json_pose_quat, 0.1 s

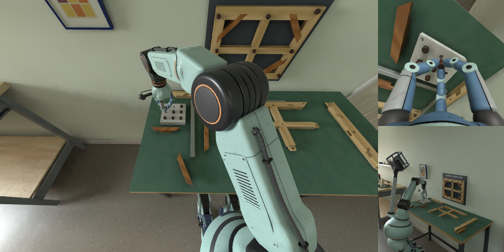R 495 341 64, 1 0 -100, 100 0 1, 11, tips 0 -13 146, 12 7 146, -12 7 146. Base. Camera 49 211 560, 55 1 -83, 1 -100 0
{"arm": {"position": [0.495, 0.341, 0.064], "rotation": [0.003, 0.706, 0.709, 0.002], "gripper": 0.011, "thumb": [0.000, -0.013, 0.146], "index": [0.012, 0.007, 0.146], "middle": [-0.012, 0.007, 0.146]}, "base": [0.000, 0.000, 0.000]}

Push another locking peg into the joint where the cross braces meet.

{"arm": {"position": [0.493, 0.317, 0.084], "rotation": [0.003, 0.706, 0.709, 0.001], "gripper": 0.000, "thumb": [0.000, -0.002, 0.140], "index": [-0.002, -0.001, 0.138], "middle": [0.002, -0.001, 0.138]}}
